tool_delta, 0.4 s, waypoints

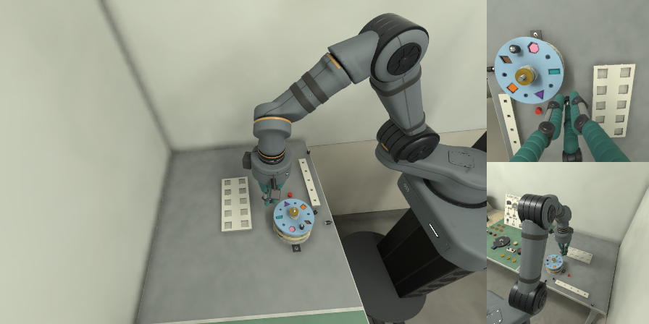R 29 601 379, -2 100 0, -73 -1 -69, 12. Base. Camera 711, -7 74 67, 100 9 0

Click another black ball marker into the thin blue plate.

R534489505501501498495 B500500500
